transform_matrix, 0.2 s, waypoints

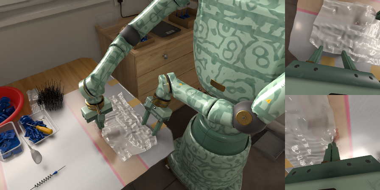R 513 -265 716, 2 0 -100, 100 0 2, 2. L 358 -129 717, 43 -1 -90, -1 -100 0, 60. Camera 675 274 1368, -43 -60 -67, -80 60 -3
right matrix: -0.002 1.000 0.024 0.513 1.000 0.002 -0.002 -0.265 -0.002 0.024 -1.000 0.716; gripper: 0.002
left matrix: 0.904 -0.008 0.428 0.358 -0.005 -1.000 -0.007 -0.129 0.428 0.004 -0.904 0.717; gripper: 0.060

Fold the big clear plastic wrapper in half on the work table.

right matrix: 0.003 0.994 0.112 0.506 1.000 -0.003 -0.003 -0.265 -0.003 0.112 -0.994 0.738; gripper: 0.005
left matrix: 0.904 -0.008 0.428 0.358 -0.005 -1.000 -0.007 -0.129 0.428 0.004 -0.904 0.718
